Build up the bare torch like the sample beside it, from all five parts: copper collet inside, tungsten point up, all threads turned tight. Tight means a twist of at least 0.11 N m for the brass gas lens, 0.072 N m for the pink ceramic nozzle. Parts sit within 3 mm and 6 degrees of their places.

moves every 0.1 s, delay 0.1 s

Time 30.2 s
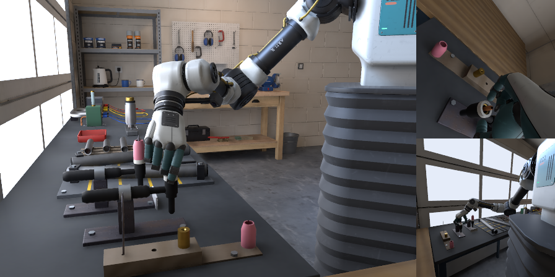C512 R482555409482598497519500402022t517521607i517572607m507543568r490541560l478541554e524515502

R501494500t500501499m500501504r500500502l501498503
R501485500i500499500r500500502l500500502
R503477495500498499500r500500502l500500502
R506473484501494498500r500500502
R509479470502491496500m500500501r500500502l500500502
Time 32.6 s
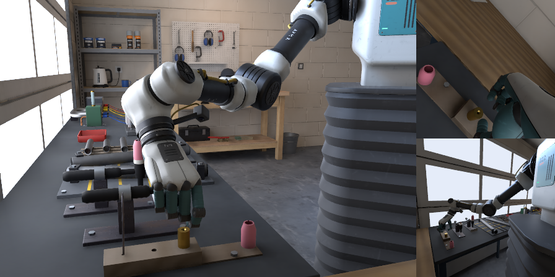C512 R492564380500600500551500414021t517522606i517572607m507544574r490540566l478539559e532511456

R502518502t500503500i500497500m499500500r500501500l501500500
R501514501t501508498i501493498m500500498r500500498l500501498
R501507500t500500501i500499500m500500501r500500501l500500501
Rt500498501i500502501
hold
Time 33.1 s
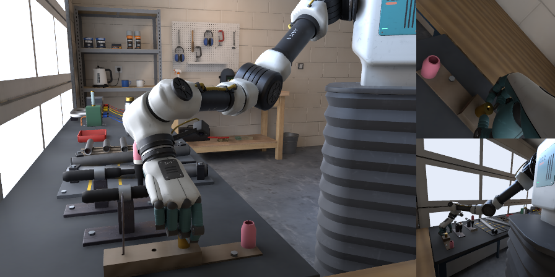C512 R492571380500600500551500414012t517528606i518566606m506544573r490540565l479539559e533511454

hold
hold
hold
Rt500505500i500495500
hold
Ri500495500
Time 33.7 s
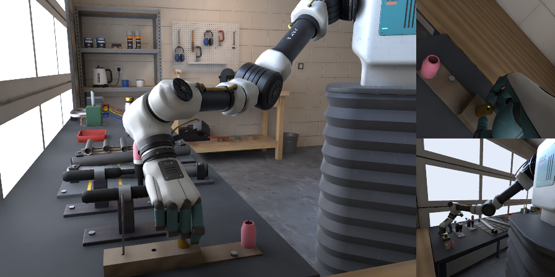C512 R492571380500600500551500414011t517528606i517565608m506544574r490541566l479539560e533511455

Ri501495500
Ri501495500
Rt500497500i500498500
Rt501500499i500499499m500500499r500500499l500500499
Rt501504498i500497498m500500497r500500497l500500497
